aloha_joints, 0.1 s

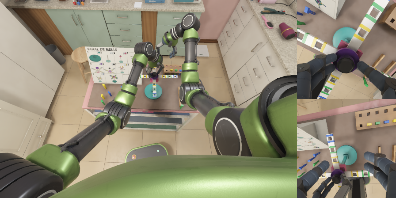R joints 13 36 84 50 -105 114, 675 -254 338, 9 13 -99, -29 -95 -15, 65, tips 0 -42 145, 12 41 147, -12 41 147. L joints -33 37 72 28 -80 136, 594 -168 261, 0 1 -100, 19 -98 -1, 39, tips 0 29 145, 12 -26 146, -12 -29 147. Torso joints 750. Base. Camera 96 -16 934, 43 -9 -90, -22 -98 0
[-0.572, 0.640, 1.253, 0.488, -1.394, 2.372, 0.31, 0.000, 0.029, 0.145, 0.012, -0.026, 0.146, -0.012, -0.029, 0.147, 0.226, 0.626, 1.475, 0.876, -1.830, 1.984, 0.52, 0.000, -0.042, 0.145, 0.012, 0.041, 0.147, -0.012, 0.041, 0.147, 0.750, 0.000, 0.000, 0.000]

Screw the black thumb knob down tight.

[-0.584, 0.619, 1.292, 0.415, -1.353, 2.505, 0.35, 0.000, 0.031, 0.145, 0.012, -0.030, 0.146, -0.012, -0.030, 0.146, 0.226, 0.625, 1.475, 0.877, -1.830, 1.984, 0.52, 0.000, -0.042, 0.145, 0.012, 0.041, 0.147, -0.012, 0.041, 0.147, 0.750, 0.000, 0.000, 0.000]
